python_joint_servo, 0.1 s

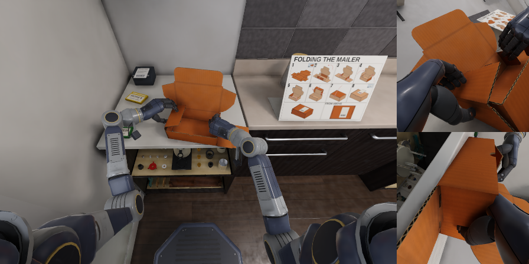R joints 37 11 -45 102 40 -43 -102, 573 -100 45, 90 -10 -43, 15 99 8, 0, tips 15 46 121, 23 57 126, 2 56 127, -11 42 118, -28 50 109. L joints 7 30 9 78 69 -77 -69, 596 113 80, 38 -55 -75, -42 62 -67, 51, tips 14 -13 124, 21 -79 125, 4 -79 125, -13 -80 122, -27 -82 109. Torso joints 468. Base. Camera 109 -1 554, 63 -1 -78, -2 -100 0
right.servo_j([0.648, 0.183, -0.791, 1.784, 0.702, -0.742, -1.781])
right.gripper.move(0.000)
right.move_thumb(0.015, 0.046, 0.121)
right.move_index(0.023, 0.057, 0.126)
right.move_middle(0.002, 0.056, 0.127)
right.move_ring(-0.011, 0.042, 0.118)
right.move_little(-0.028, 0.050, 0.109)
left.servo_j([0.125, 0.530, 0.161, 1.357, 1.200, -1.344, -1.203])
left.gripper.move(0.051)
left.move_thumb(0.014, -0.013, 0.124)
left.move_index(0.021, -0.079, 0.125)
left.move_middle(0.004, -0.079, 0.125)
left.move_ring(-0.013, -0.080, 0.122)
left.move_little(-0.027, -0.082, 0.109)
torso.move(0.468)
base.move(0.000, 0.000, 0.000)

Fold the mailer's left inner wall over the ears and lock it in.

right.servo_j([0.648, 0.180, -0.795, 1.774, 0.703, -0.735, -1.798])
right.move_thumb(0.020, 0.073, 0.106)
right.move_index(0.019, 0.033, 0.115)
right.move_middle(0.004, 0.042, 0.120)
right.move_ring(-0.012, 0.047, 0.121)
right.move_little(-0.028, 0.051, 0.109)
left.servo_j([0.156, 0.637, 0.130, 1.218, 1.225, -1.486, -1.268])
left.gripper.move(0.049)
left.move_thumb(0.015, -0.015, 0.124)
left.move_index(0.021, -0.079, 0.126)
